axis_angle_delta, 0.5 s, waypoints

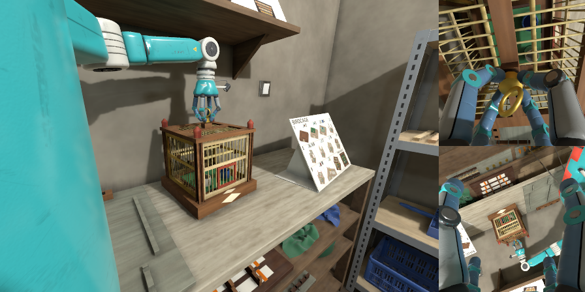R 368 -203 435, -15 62 -77, -39 68 62, 126, tips 0 -73 123, 72 0 123, 0 72 123, -72 0 123. L 446 610 278, 0 2 -100, 66 -75 -2, 21, tips 0 18 122, 20 0 123, 0 -17 123, -16 0 123. Base. Head 55 16. Camera 130 77 353, 55 79 -28, 82 -57 0

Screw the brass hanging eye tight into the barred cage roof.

right position: 0.0 0.0 0.0; thumb: 0.0 0.0 0.0; middle: 0.0 0.0 0.0
left position: 0.0 0.0 0.0; rotation: -0.01 0.03 -1.00 60.8; gripper: 0.6; thumb: 0.0 -0.8 -0.3; index: -1.5 0.0 -0.7; middle: 0.2 1.3 -0.6; ring: 1.2 0.0 -0.5
base: 0.0 0.0 0.0
